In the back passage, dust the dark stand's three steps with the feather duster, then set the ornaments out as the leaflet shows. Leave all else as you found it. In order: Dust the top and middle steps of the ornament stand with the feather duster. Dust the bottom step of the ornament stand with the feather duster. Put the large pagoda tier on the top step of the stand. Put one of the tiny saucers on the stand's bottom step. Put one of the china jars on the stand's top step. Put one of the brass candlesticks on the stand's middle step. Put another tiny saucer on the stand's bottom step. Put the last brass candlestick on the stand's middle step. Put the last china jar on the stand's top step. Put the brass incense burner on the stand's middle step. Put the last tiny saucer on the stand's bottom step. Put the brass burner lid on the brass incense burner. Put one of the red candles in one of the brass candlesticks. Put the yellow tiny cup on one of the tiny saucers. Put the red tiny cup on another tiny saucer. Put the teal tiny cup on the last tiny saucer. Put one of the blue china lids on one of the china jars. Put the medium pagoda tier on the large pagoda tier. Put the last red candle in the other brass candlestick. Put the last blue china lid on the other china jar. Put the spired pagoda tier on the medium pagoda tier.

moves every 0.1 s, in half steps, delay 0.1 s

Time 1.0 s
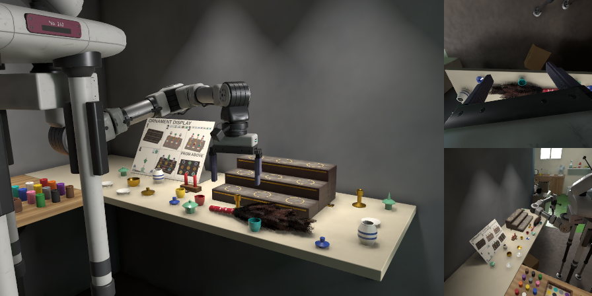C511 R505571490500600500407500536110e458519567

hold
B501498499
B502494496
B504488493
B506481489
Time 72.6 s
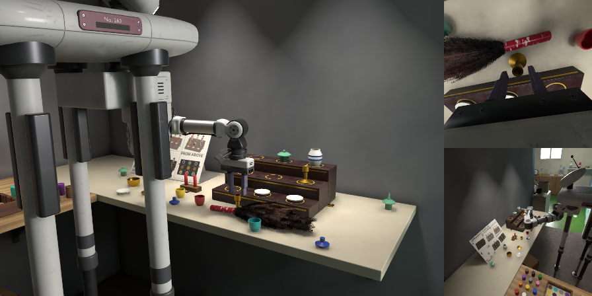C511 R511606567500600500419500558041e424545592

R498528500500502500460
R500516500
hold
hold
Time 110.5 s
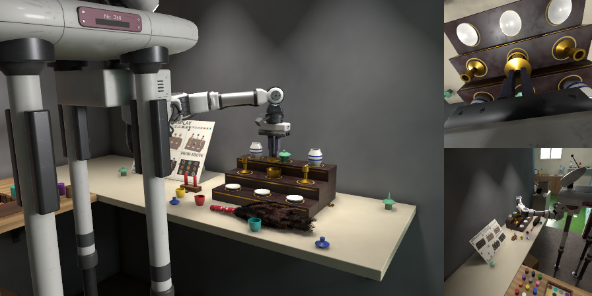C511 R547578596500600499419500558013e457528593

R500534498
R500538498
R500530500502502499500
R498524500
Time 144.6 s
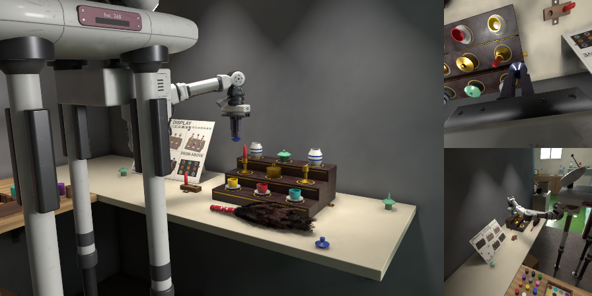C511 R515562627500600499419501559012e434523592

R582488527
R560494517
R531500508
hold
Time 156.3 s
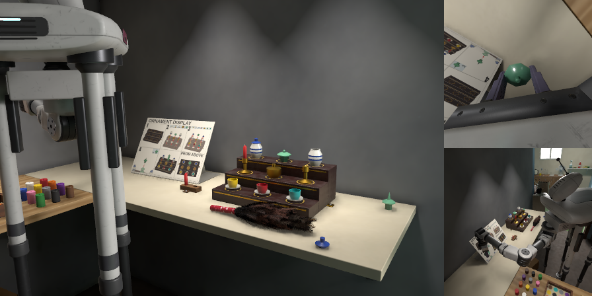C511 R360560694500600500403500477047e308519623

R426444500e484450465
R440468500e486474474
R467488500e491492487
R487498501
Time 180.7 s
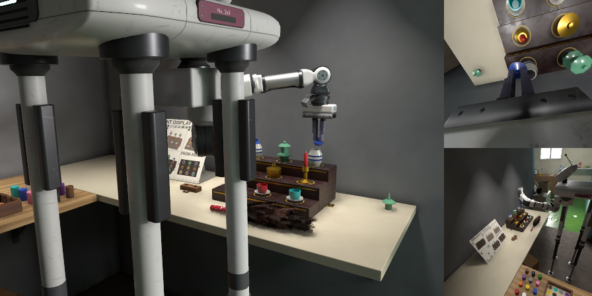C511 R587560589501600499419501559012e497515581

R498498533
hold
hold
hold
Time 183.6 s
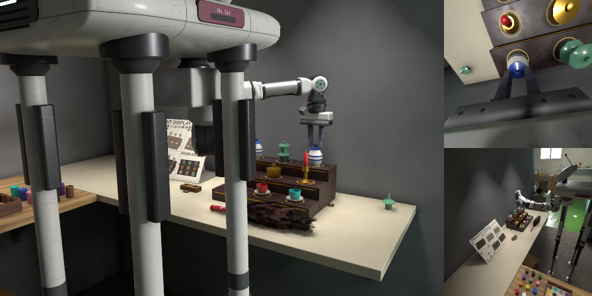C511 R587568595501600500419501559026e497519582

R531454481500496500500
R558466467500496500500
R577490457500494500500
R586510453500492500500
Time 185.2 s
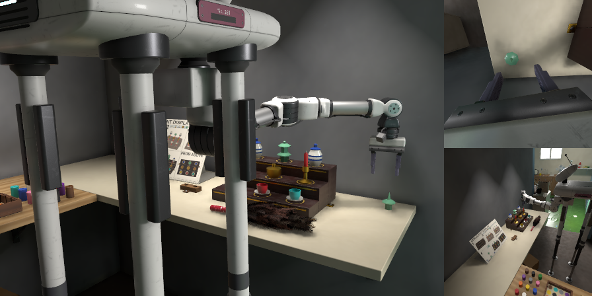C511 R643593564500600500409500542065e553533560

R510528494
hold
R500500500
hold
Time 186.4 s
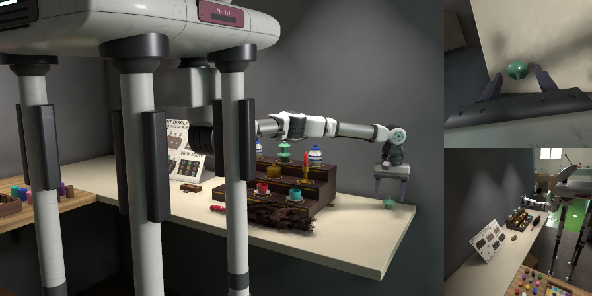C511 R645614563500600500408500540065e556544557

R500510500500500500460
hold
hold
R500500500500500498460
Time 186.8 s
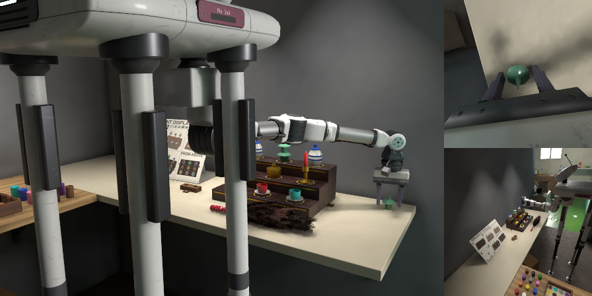C511 R645617563500600500408500540043e556545557

R500500500500500500490
R500500500500500500490
R500500500500500500490
hold
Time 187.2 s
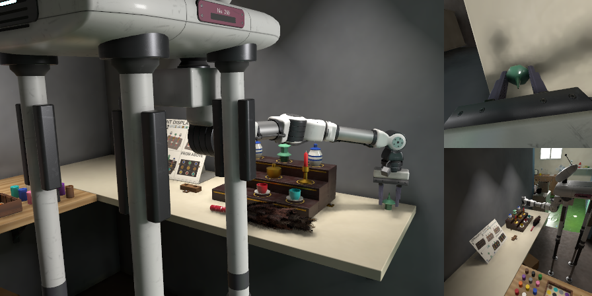C511 R645617563500600500408500540041e556545557

hold
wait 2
R500474500
R498444501500502500500
R488414507500504500500
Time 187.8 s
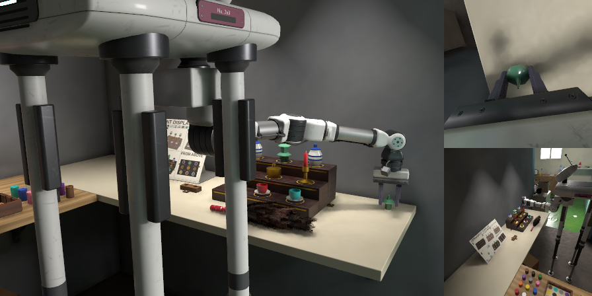C511 R645615563500600500408500540041e555544558

R478400513500504500500
R467396518498504500500
R457400524498504501500
R447406532500506502500
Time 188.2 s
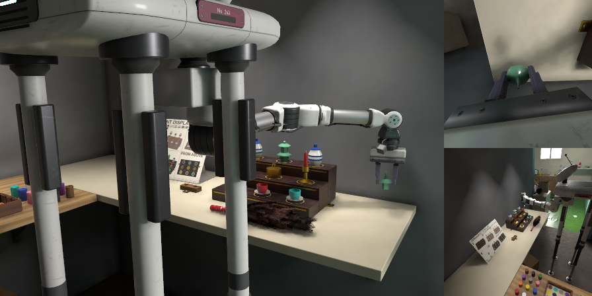C511 R640593566501600500410501543041e547531564

R439412538500506500500
R432420543500506500500
R427428546500506502500
R422434547500504502500
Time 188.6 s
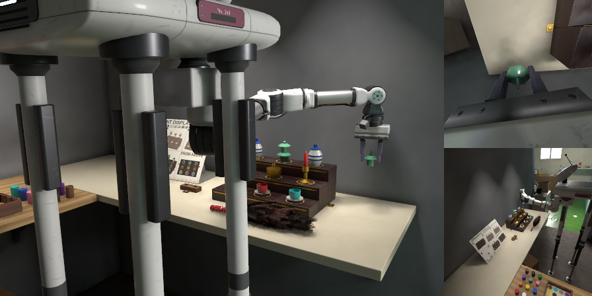C511 R626574574501600500412501547041e534521572

R420440548500504502500
R415444551498506500500
R413450553500506500500
R412456554500506502500
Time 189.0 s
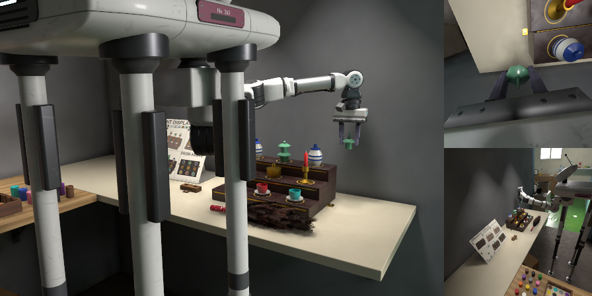C511 R609562585501600500414501551041e517515578

R410462556500506502500
R407468557500506502500
R406472557500506500500
R406478557
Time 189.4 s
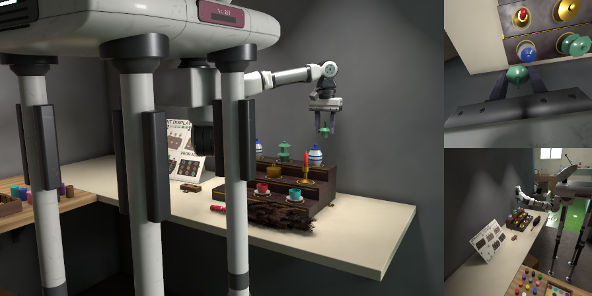C511 R592555595501600500416501554041e504513580

R406486557500504500500
R405496559500506502500
R408508555
R427520544500504502500
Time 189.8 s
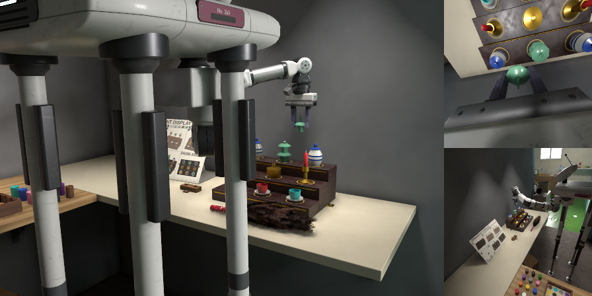C511 R569552608501600500418501558041e483513580

R452528529
R476520515
hold
hold
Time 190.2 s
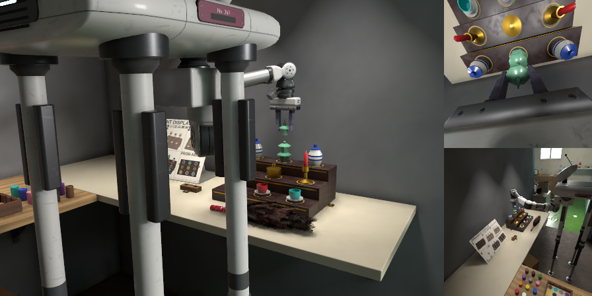C511 R560556614500600500419500559041e478516580

hold
hold
R502518500
R502534500
R502536500
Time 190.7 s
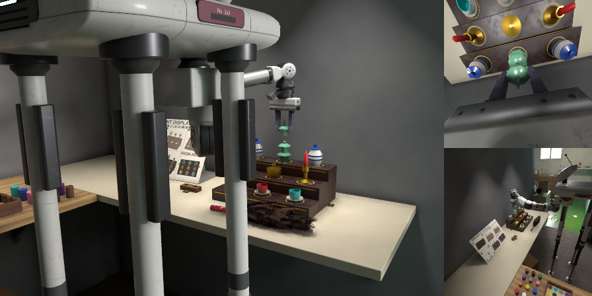C511 R560558614500600500419500559041e478517581

R501528502
R500522500
R500518500
R500512500
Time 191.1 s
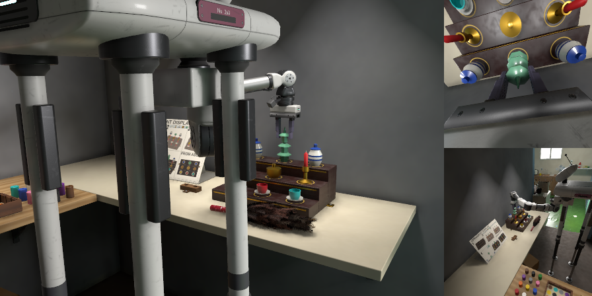C511 R560564614500600500419500559041e477520581

hold
hold
R500502500498500500514
hold
R500500500
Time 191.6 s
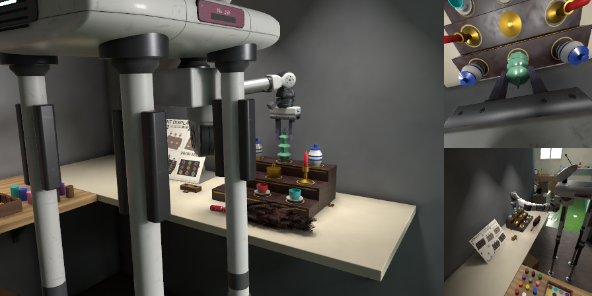C511 R561565614500600500419501559041e477520581

hold
hold
hold
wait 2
R500478500
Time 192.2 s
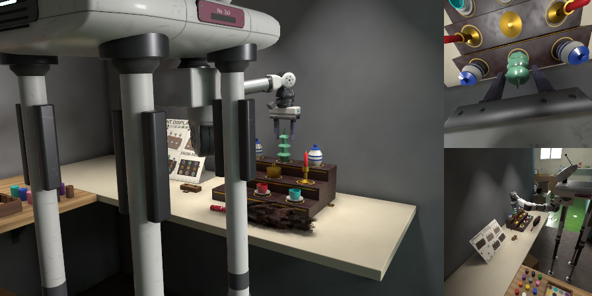C511 R561565614500600499419501559055e477520581

R500454500
R499428498
R494418492500500500525
R478424472
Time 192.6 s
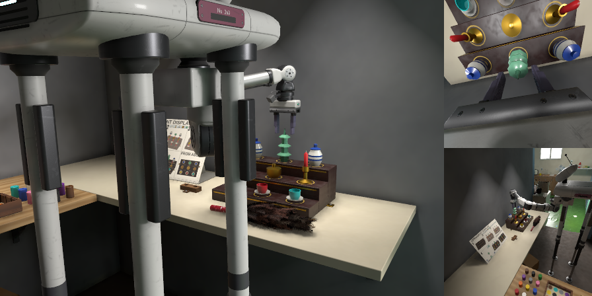C511 R560554614501600499419501559055e478514580

R463442450
R449464432
R443480424e427482478
R442494420
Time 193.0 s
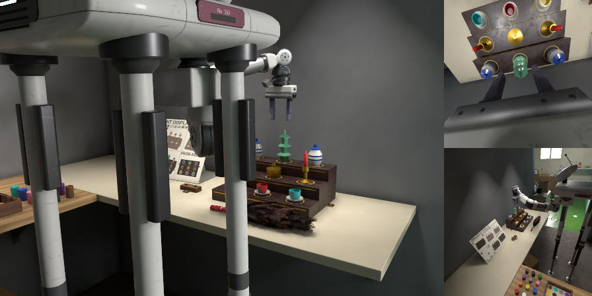C511 R552543602501600500419501559055e466508576

R443500422
R454504437
R466504454
R482504475
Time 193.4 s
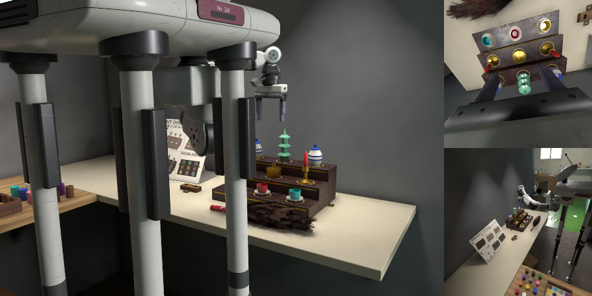C511 R541542588501600500419500559080e454508571

R494502490
hold
hold
hold
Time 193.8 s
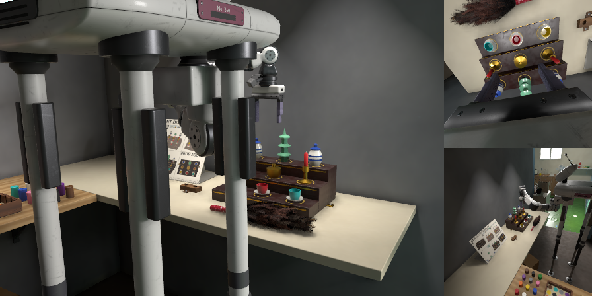C511 R540543585501600500419501559080e454508571

hold
hold
hold
hold
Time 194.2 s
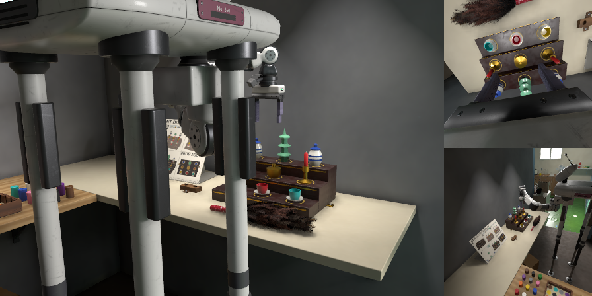C511 R540543585500600499419501559080e454508571

hold
hold
hold
hold
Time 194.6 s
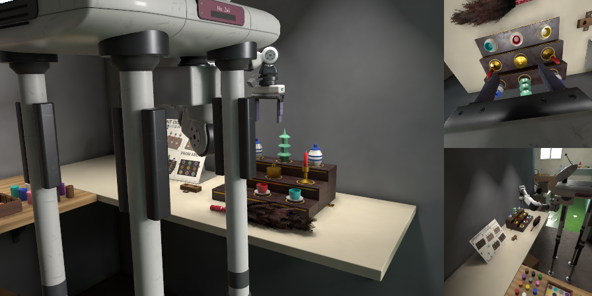C511 R540543586500600499419501559080e454508571

done
